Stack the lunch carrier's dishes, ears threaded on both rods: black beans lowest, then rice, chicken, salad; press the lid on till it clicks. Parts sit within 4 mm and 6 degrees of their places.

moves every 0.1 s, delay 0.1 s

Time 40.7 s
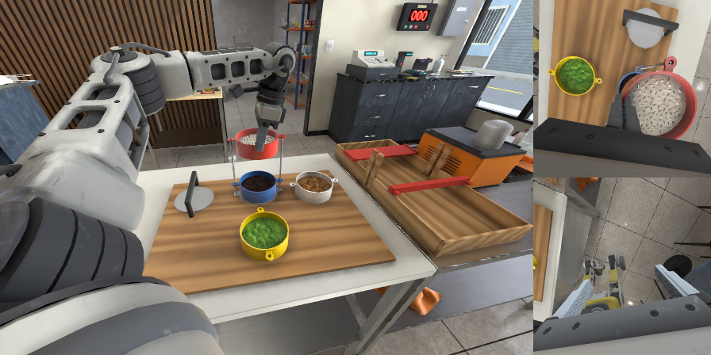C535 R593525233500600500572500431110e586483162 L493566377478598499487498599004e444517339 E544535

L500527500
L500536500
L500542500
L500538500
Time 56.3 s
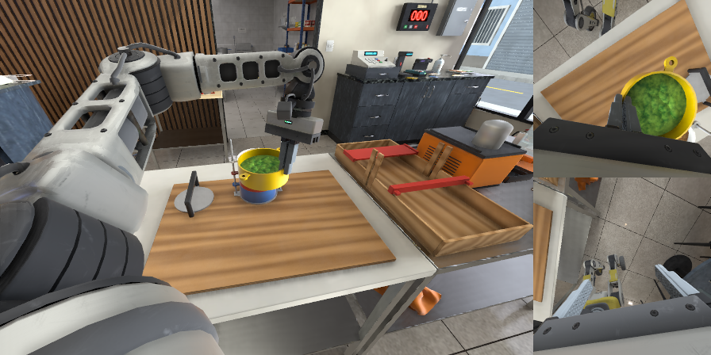C535 R593525233500600500572500431110e586483163 L509565351487597482420500560003e448517340 E544535

L482491534501519500500
L482495531501518500500
L483497528501518501500
L485499524501519501500
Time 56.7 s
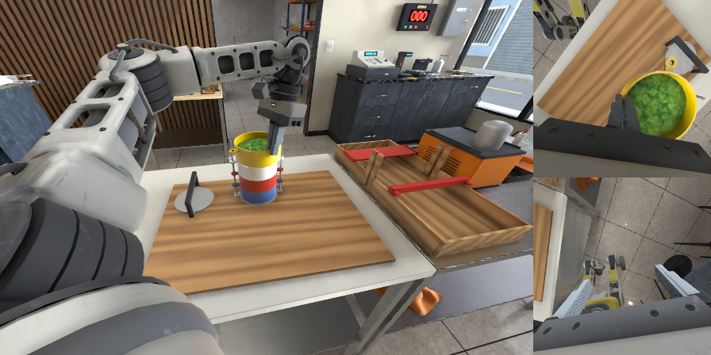C535 R593525233500600500572500430110e587483162 L501561366482597487440500580003e448516340 E544535

L487500520500519500500
L489501516500518500500
L491502512501518500500
L494503508501517500500
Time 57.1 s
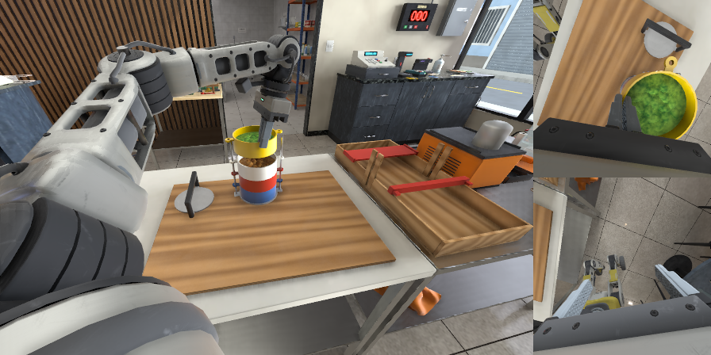C535 R593525233500600500572500431110e587483162 L495561375479597492465500594003e447517340 E544535

L496502504501514500500
L498501502501508501500
hold
hold
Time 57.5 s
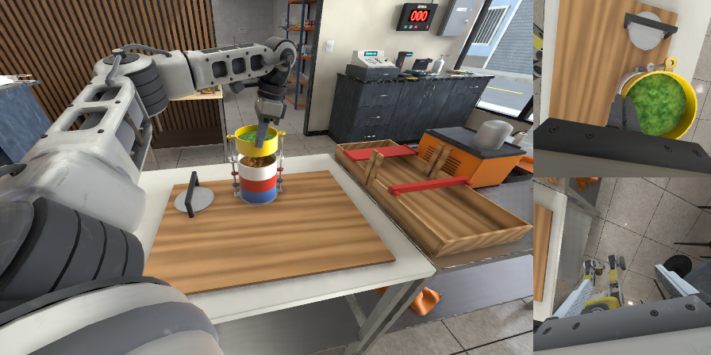C535 R593525233500600500572500431110e587483162 L493563377477597498485499599003e445517339 E544535

L500501500500500500500
L500502500500501500500
L500504500
L500506500500500500500
